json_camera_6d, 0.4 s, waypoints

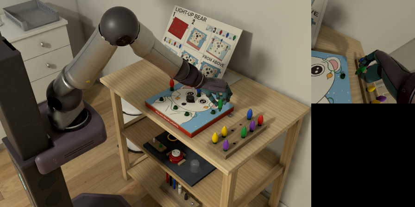R 247 -8 1266, 30 76 58, 94 -33 -7, 13, tips 14 32 124, 24 59 126, 7 60 125, -10 40 59, -21 40 53. Base. Camera 876, -5 -80 -60
{"arm": {"position": [0.247, -0.008, 1.266], "rotation": [-0.139, -0.564, 0.814, 0.942, -0.329, -0.067], "gripper": 0.013, "thumb": [0.014, 0.032, 0.124], "index": [0.024, 0.059, 0.126], "middle": [0.007, 0.060, 0.125], "ring": [-0.010, 0.040, 0.059], "little": [-0.021, 0.040, 0.053]}, "base": [0.000, 0.000, 0.000]}

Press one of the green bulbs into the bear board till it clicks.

{"arm": {"position": [0.229, -0.017, 1.298], "rotation": [-0.158, -0.561, 0.813, 0.951, -0.309, -0.028], "gripper": 0.000, "thumb": [0.017, 0.050, 0.118], "index": [0.022, 0.048, 0.122], "middle": [0.006, 0.054, 0.122], "ring": [-0.011, 0.042, 0.057], "little": [-0.021, 0.041, 0.052]}, "base": [0.000, 0.000, 0.000]}
